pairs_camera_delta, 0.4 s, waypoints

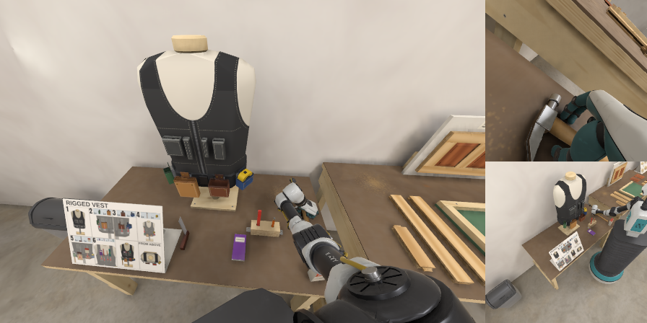R 343 289 886, 0 77 63, 100 5 -6, 42, tips 15 18 124, 23 76 125, 6 76 125, -10 40 66, -21 39 60. Base. Head -25 39. Camera 802, 0 -77 -64

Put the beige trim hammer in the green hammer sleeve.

position x=+1 y=-1 z=+0 grip=-2 thumb thumb_x=+0 thumb_y=+3 thumb_z=+0 index index_x=+0 index_y=-2 index_z=+0 middle middle_x=+0 middle_y=-2 middle_z=+0 ring ring_x=+0 ring_y=+0 ring_z=+0 little little_x=+0 little_y=+0 little_z=-1 | base forward=+0 left=+0 turn_left=+0.0 | head pan=-0.1 tilt=+0.0
